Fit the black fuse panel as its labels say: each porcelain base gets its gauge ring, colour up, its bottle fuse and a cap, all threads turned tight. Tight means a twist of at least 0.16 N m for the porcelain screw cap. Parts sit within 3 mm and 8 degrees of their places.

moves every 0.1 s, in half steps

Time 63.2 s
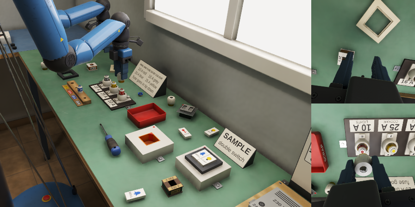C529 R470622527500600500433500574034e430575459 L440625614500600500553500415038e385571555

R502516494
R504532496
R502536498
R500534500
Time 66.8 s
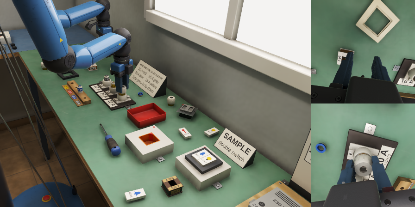C529 R472637526500600500438500421034e430575458 L440625614500600500553500415038e386571555

R496508498500610500500
R496508498500610500500
R496508500502610502500
R496508500502610502500
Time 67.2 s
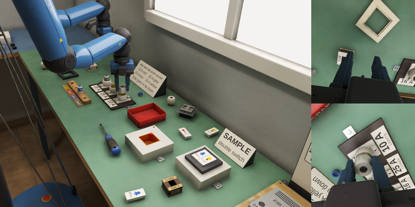C529 R471637526500600500400500493034e430575458 L440625613500600500553500415038e386571555

R496508500500604500511
R496508498500564500500
hold
R496508498500504502500
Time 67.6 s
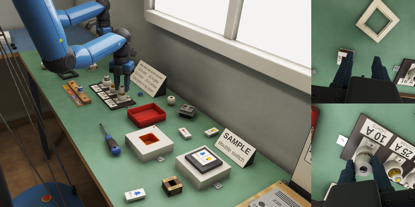C529 R471638526500600500405500531037e430575458 L440625614500600500553500415038e385571555

hold
hold
R500500500502494500500
R500500500502468500500
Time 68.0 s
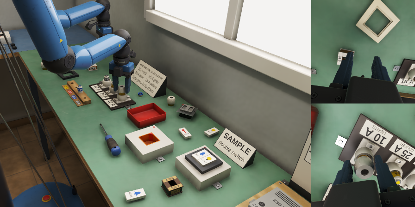C529 R471639526500600500404500526045e430575458 L440625614500600500553500415038e385571555

R500498500500436500500
R500498500500410500500
R500500500500396500500
R500500500500392500500
